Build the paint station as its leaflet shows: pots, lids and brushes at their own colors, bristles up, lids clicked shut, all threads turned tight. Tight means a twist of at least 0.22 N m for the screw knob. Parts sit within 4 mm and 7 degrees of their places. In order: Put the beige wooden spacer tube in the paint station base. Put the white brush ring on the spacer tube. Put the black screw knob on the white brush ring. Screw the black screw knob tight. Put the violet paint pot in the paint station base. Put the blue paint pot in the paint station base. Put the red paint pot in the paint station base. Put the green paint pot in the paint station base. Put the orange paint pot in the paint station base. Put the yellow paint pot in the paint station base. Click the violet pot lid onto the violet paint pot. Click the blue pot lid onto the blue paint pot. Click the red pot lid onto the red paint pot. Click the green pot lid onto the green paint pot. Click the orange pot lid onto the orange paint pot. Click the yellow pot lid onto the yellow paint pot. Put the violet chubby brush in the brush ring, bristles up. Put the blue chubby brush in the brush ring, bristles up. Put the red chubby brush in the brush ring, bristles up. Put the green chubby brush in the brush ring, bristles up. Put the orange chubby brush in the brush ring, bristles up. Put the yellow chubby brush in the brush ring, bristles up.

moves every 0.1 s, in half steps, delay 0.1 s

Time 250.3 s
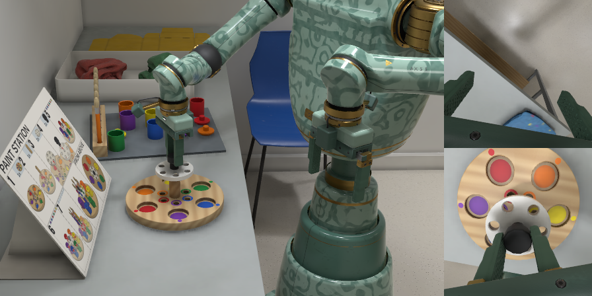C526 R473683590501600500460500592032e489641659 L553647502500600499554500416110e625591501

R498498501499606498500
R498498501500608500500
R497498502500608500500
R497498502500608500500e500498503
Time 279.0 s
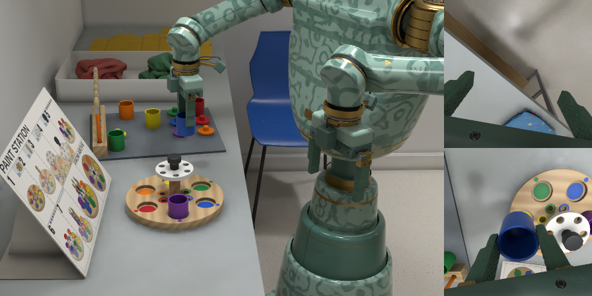C526 R480667613499600501537501407046e478630683 L553647502500600499554500416110e625591501

R542498398499520498500e512498399
R542508401499520498500e523502403
R534530414497514500500e535522422
R526558433497508500500e545542444
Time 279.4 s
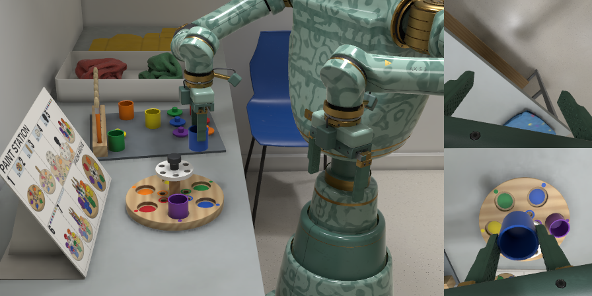C526 R488667592500600501524501403046e480629661 L553647502500600499554500416110e625591501

R516586465e550560476
R504598489e548564500
R500594503
R500578503
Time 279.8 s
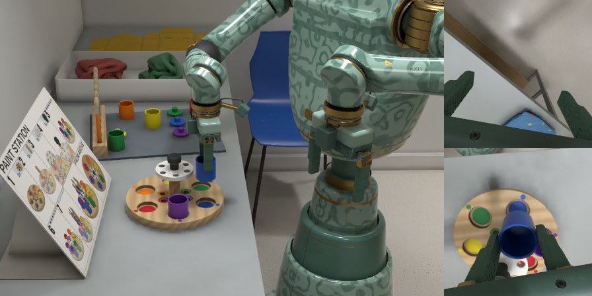C526 R492683583500600501521501402046e489638653 L553647502500600499554500416110e625591501

R500546503
hold
hold
hold
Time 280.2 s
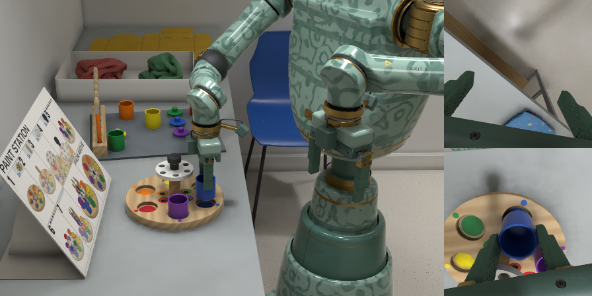C526 R492693583500600500521500402046e493644655 L553647502500600499554500416110e625591501

hold
hold
R501512502501500502500
R501524502500500503500
